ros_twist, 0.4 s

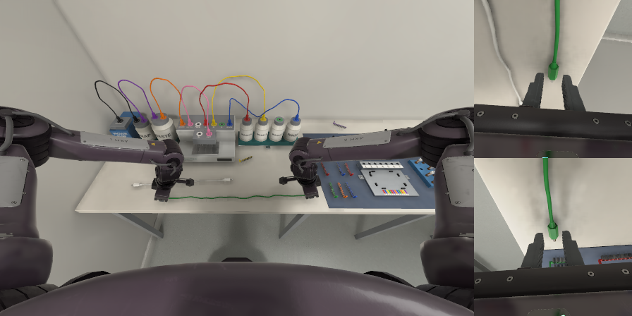R 435 -318 35, 1 -42 -91, 100 2 0, 26. L 421 319 36, -1 42 -91, -100 -2 1, 26. Base. Head 0 52. Camera 132 0 672, 61 0 -79, 0 -100 0

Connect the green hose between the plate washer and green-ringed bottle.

right_twist: {linear: {x: 0.000, y: -0.015, z: -0.051}, angular: {x: 0.00, y: 0.00, z: 0.00}}
right_gripper: {position: 0.026}
left_twist: {linear: {x: -0.002, y: 0.014, z: -0.051}, angular: {x: 0.00, y: 0.00, z: 0.00}}
left_gripper: {position: 0.026}
cmd_vel: {linear: {x: 0.000, y: 0.000}, angular: {z: 0.000}}
head: {pan: 0.00, tilt: 0.00}
